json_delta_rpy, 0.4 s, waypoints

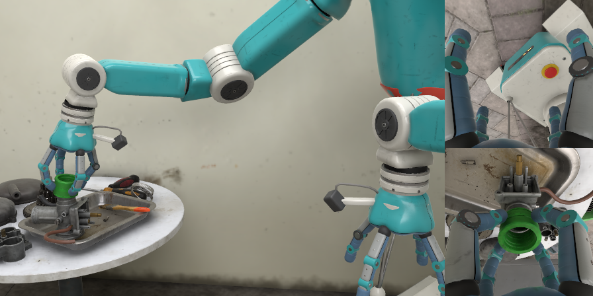R 535 -588 109, 17 -15 -97, 99 3 17, 42, tips 0 -27 123, 28 0 123, 0 28 123, -27 0 122. L 287 -40 67, -1 0 -100, 0 -100 0, 126, tips 0 73 123, 73 0 123, 0 -73 123, -73 0 123. Camera 831 262 396, -60 -76 -25, -78 62 0

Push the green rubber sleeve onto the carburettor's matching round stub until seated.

{"right": {"position": {"x": 1.9, "y": -3.4, "z": -2.7}, "rotation": {"roll": 6.3, "pitch": 6.5, "yaw": 0.0}, "grip": 0.21, "thumb": {"thumb_x": 0.0, "thumb_y": 4.9, "thumb_z": -2.0}, "index": {"index_x": -6.5, "index_y": 0.0, "index_z": -1.9}, "middle": {"middle_x": 0.0, "middle_y": -7.1, "middle_z": -2.7}, "ring": {"ring_x": 5.4, "ring_y": 0.0, "ring_z": -1.6}}}
